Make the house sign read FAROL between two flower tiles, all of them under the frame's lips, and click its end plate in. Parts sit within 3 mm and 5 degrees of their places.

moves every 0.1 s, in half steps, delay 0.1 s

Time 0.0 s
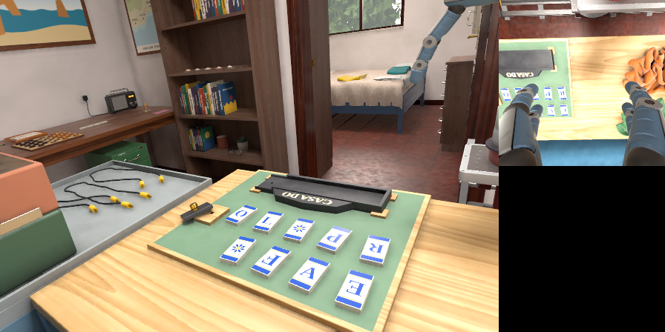C521 R580518371500600500581500442126t518426647i518574647m482574647r482426647e655424420

hold
B500495500
B500482500
B500466500
B500454500
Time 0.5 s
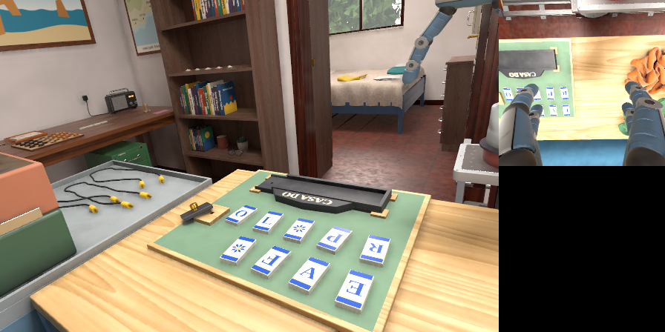C521 R577518374500600500581500442126t518426647i518574647m482574647r482426647e652424422

B500452500
B500458500
B500472501
hold
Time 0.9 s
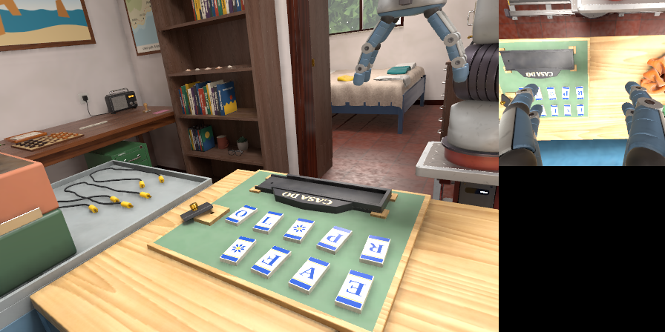C521 R561518386500600500581500442126t518426647i518574647m482574647r482426647e637424433

hold
hold
hold
hold
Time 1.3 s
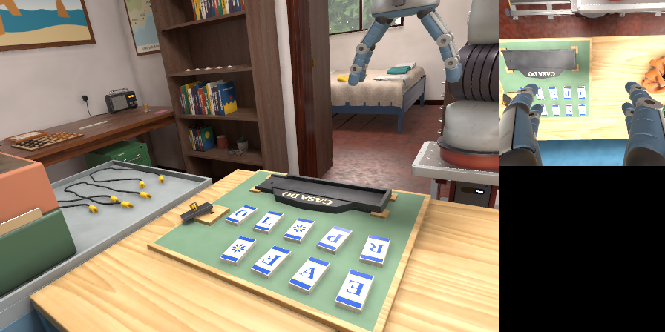C521 R560518386500600500581500442126t518426647i518574647m482574647r482426647e635424434

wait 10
R497502499t500502500i500498500m500498500r500502500
R492506498t500505500i500495500m500495500r500505500
R482512497t500508500i500492500m500492500r500508500
R472516494500498500500t500510500i500490500m500490500r500510500
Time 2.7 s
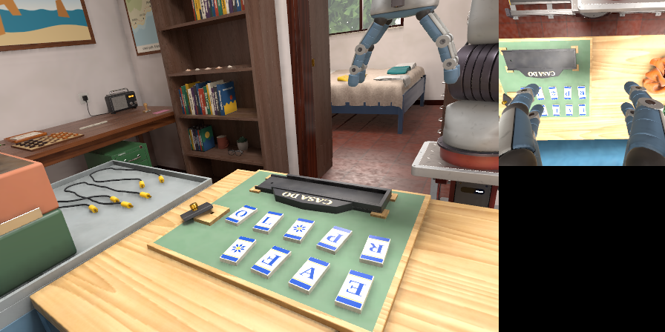C521 R559519386500600500582500442126t518429647i518571647m482571647r482429647e634424434

R461520492t500510500i500490500m500490500r500510500
R453524490t500508500i500490500m500490500r500510500
R449530490500498500500t500506500i500489500m500489500r500511500
R449534490t500505500i500489500m500489500r500511500
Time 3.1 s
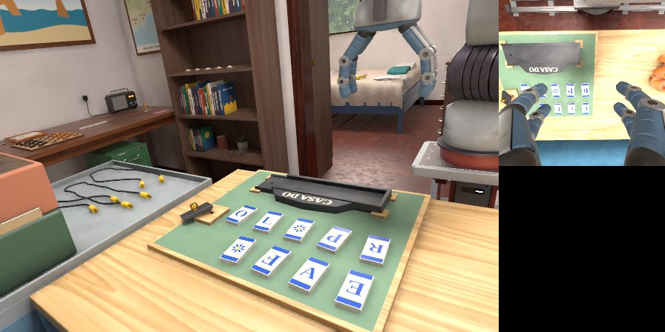C521 R551523384500600500582500443102t518441647i518559647m482559647r482441647e626424429

R449536490t500506500i500489500m500489500r500511500
R451540491499498503500t500507500i500489496m500489496r500511496
R450542489t500508500i500489491m500489491r500511491
R450544489500498500500t500508498i500490487m500490487r500510487
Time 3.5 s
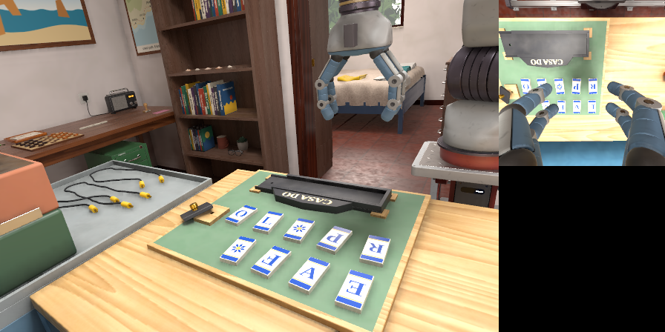C521 R539532382500600500583500444076t518450647i518542645m482542645r482458645e611426421

R449548490500498500500t500508495i500490488m500490488r500510488
R450548492t500509491i500496493m500496493r500504493
R450550492500498500500t500509488i500496496m500496496r500504496
R450550489t500509489
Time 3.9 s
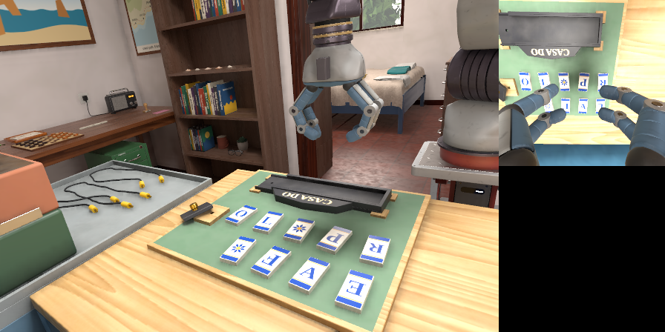C521 R528543380500600500584500445054t518462640i518531632m482531632r482469632e597430415

R450552489498498501500t500509496i500497499m500497499r500503499
R450550492499498503500t500511500i500483493m500483493r500517493
R449550490501498502500t500497501i500499500m500499500r500501500
R450550489500498500500t500497497
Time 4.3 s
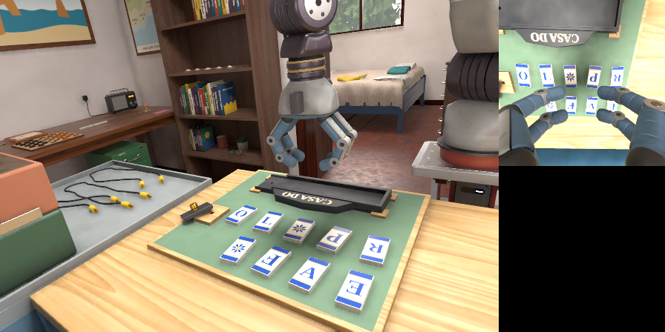C521 R518553378500600500584500446037t518473633i518525629m482525629r482475629e587435411

R450550489498498501500t500503497i500503503m500503503r500497503
R449548490t500503498i500503501m500503501r500497501
R450546492500498500500t500500499i500503500m500503500r500497500
R450544492i500503500m500503500r500497500
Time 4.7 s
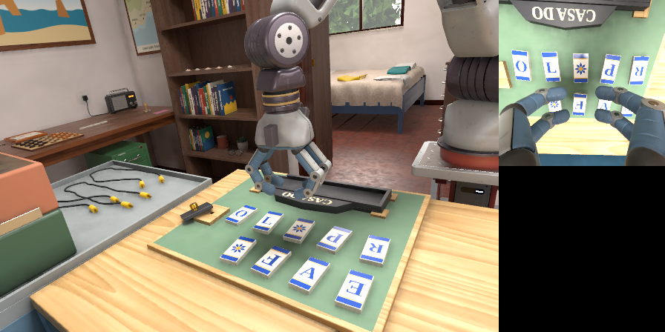C521 R506565375501600500585500448037t518473631i518526630m482526630r482474630e572445405

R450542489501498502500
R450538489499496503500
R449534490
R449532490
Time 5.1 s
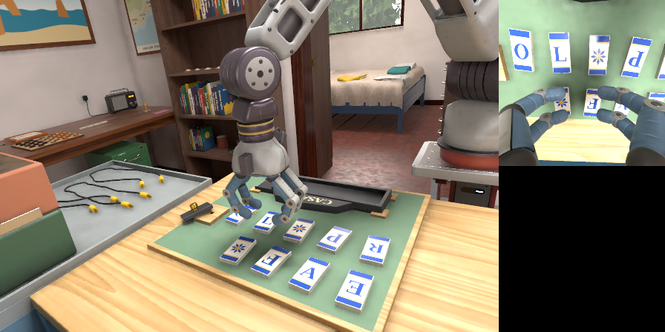C521 R496573373500600500586500450042t518471630i518529630m482529630r482471630e564451402

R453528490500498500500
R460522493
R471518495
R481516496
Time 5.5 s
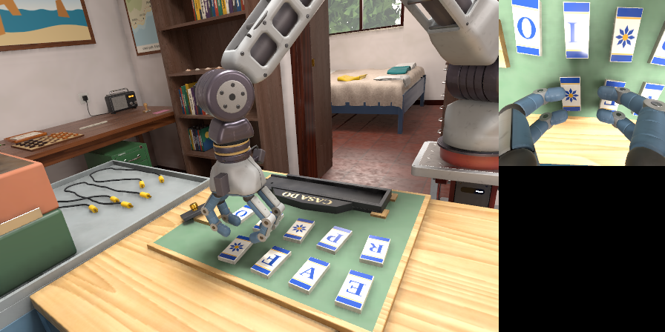C521 R486579371501600500587500451042t518471630i518529630m482529630r482471630e556460400

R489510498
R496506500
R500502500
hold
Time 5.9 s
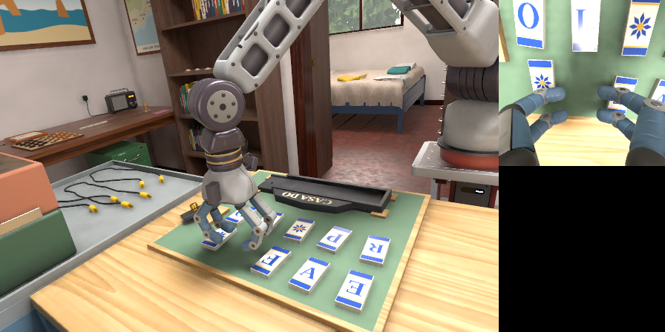C521 R483581371500600500587500451042t518471630i518529630m482529630r482471630e553463399

hold
hold
R496498505
R490498514500502500500
R476500530500504500500
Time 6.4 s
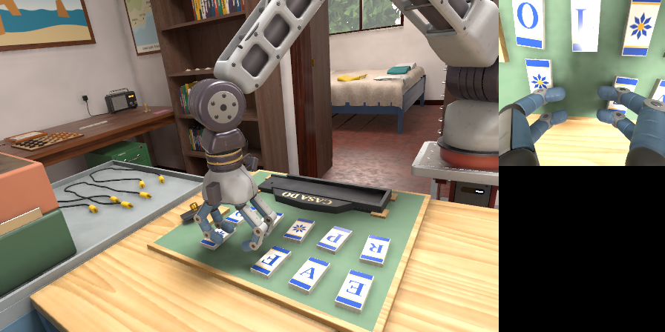C521 R483581371500600500587500451042t518471630i518529630m482529630r482471630e553463399

R465502542500506500500
R459504550500508500500
R459506548500508500500
R472506534500506500500
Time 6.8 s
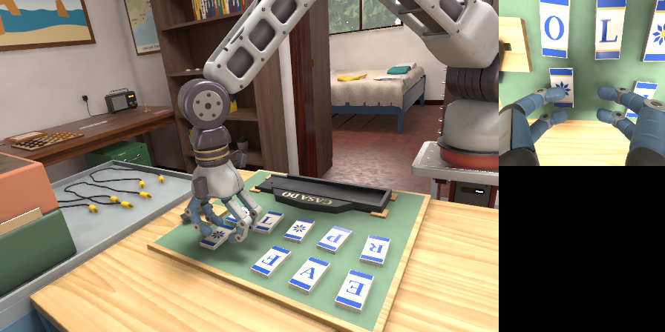C521 R476582379500600500585500447042t518471630i518529630m482529630r482471630e550465404

R486506519
R494506506
R498506501
hold
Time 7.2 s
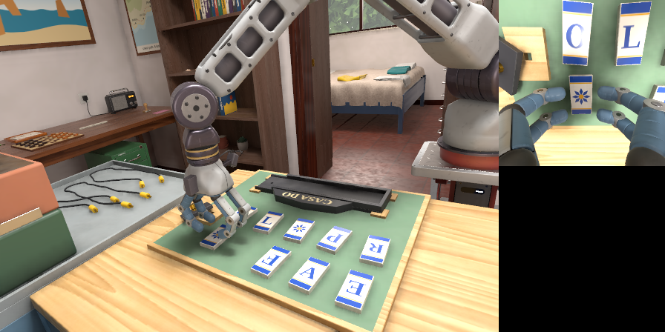C521 R472583384500600500583499445042t518471630i518529630m482529630r482471630e547467406

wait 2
R500500500
R500502500500502500500
R500506500
R500510500
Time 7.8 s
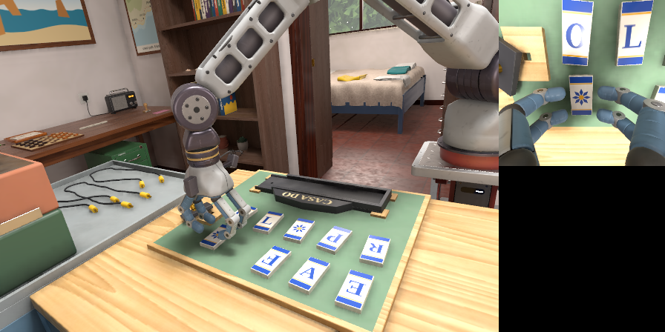C521 R472584384500600500583500444042t518471630i518529630m482529630r482471630e547468406

R500516500
R497522499t500504500i500499500m500499500r500501500
R497520499t500507500i500495500m500495500r500505500
R500514500
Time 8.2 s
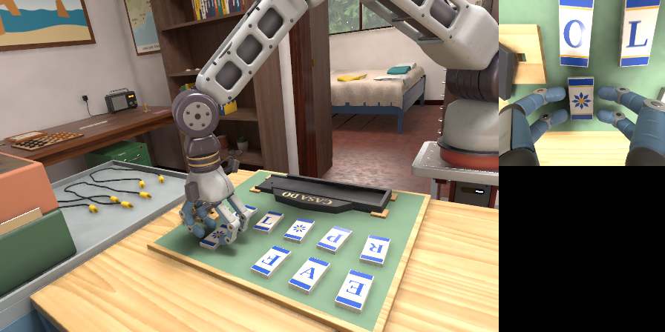C521 R472587384500600500583500444041t518472630i518529630m482529630r482471630e545469406

Ri500495500m500495500r500505500
Rt500496500i500501500m500500501r500505500
Rt500498500i500497499m500497499r500502499
Rt500503499i500491497m500492497r500507497
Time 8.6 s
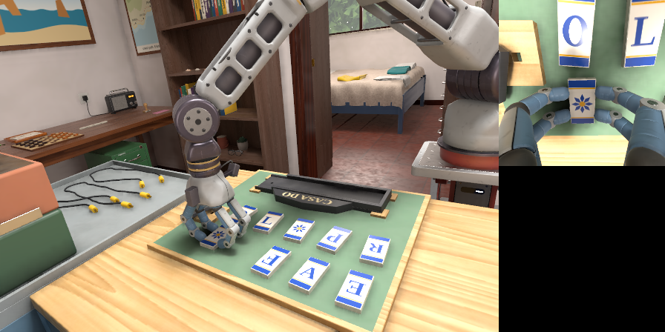C521 R472588384500600500583500444034t518476630i518525631m482525631r482476631e545470406

Rt500508497i500486494m500486494r500513494
R500502500t500508496i500486494m500486493r500515493
R500500500m500487494
R500492500t500507497
R500480500r500514494
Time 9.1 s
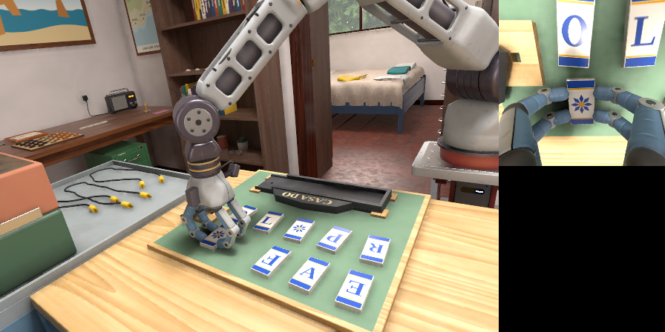C521 R472588384500600500583500444031t518476630i518523629m482523629r482477630e545470406

R501468502
R504460507
R512458523500502500500
R521462541
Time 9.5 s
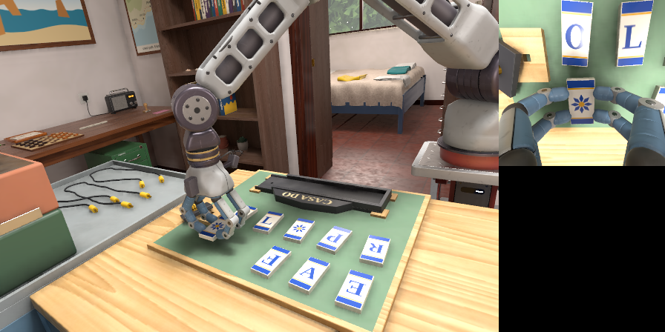C521 R472581385500600500583500444031t518476630i518523629m482523629r482477630e549465408

R534476561
R542488577
R548496586
R550500589
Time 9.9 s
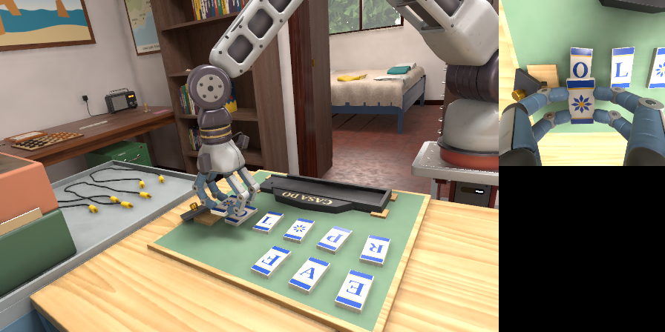C521 R479577397500600500582500443031t518476630i518523629m482523629r482477630e553458414

R551500591
R550498589
R550500589502502499500
R550504589
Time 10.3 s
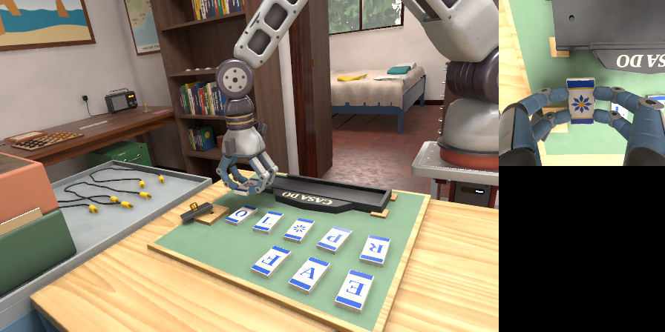C521 R490577417500600499582500443031t518476630i518523629m482523629r482477630e559450424

R548508583
R542510573
R530512554
R518510536
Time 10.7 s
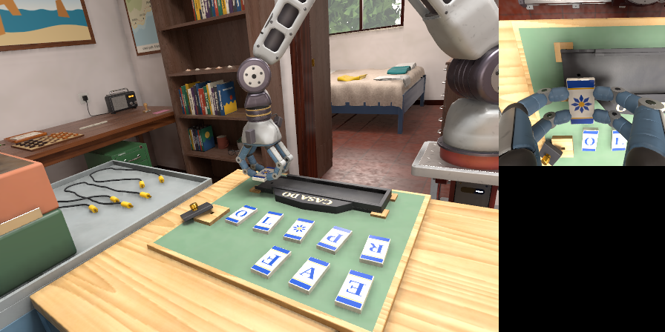C521 R501579436500600500582500442031t518476630i518523629m482523629r482477630e564446434

R511508517
R503506505
hold
hold
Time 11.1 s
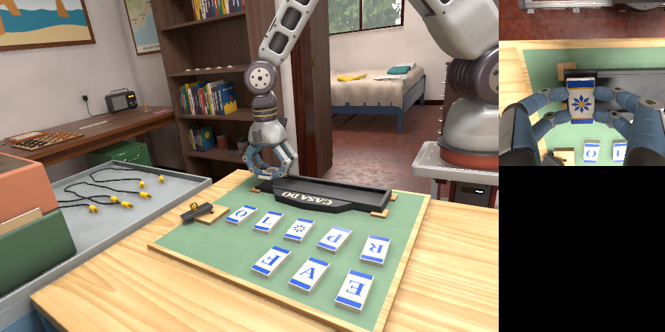C521 R503580440500600500582500443031t518476630i518523629m482523629r482477630e564446435

hold
R499506498
R501514497500502500500
R502522499
R502526499t500506497i500491497m500491497r500511496
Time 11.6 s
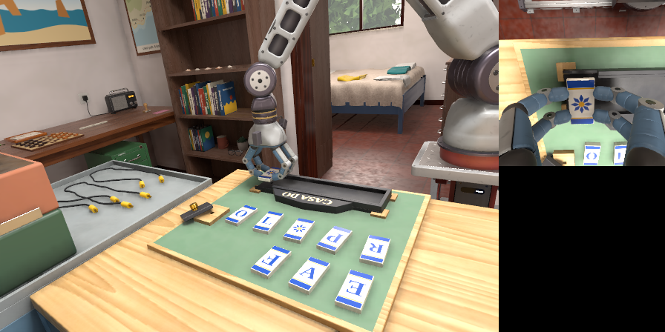C521 R503582439500600500581500442031t518476630i518523629m482523629r482477630e563447435

R502524499t500502499i500497499m500497499r500504499
R500516500t500499500i500499500m500499500r500500501
Ri500500499m500500499r500499500
Rt500499500i500500499m500500499
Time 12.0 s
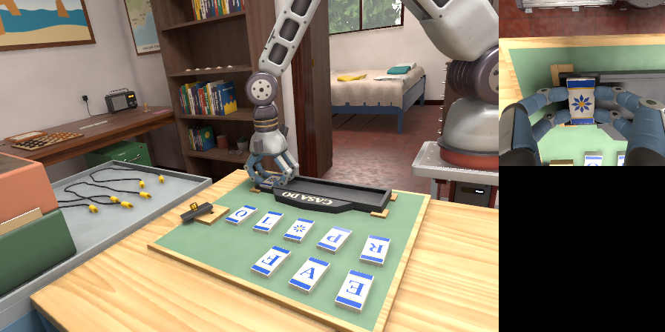C521 R503587439501600500581500442033t518475630i518524630m482524630r482476630e561449435

Rt500499500i500501500m500501500r500499500
Rt500497500i500503500m500503500r500497500
Rt500496500i500504500m500504500r500496500
Rt500497500i500503500m500503500
R500498500t500499500m500501500
